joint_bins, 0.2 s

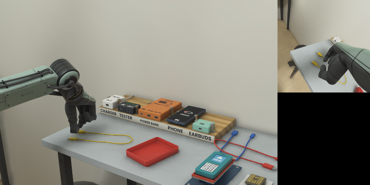R joints -8 -7 102 24 -66 -42, 479 150 38, 0 0 -100, 69 72 0, 5, tips 23 38 128, 24 74 130, 8 52 90, -13 48 80. Torso joints 769. Base. Camera 80 -916 543, 48 81 -32, 85 -52 -3

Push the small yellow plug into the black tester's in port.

128 128 126 128 130 127 14 128 128 128 128 128 128 128 128 128 128 128 128 128 128 128 128
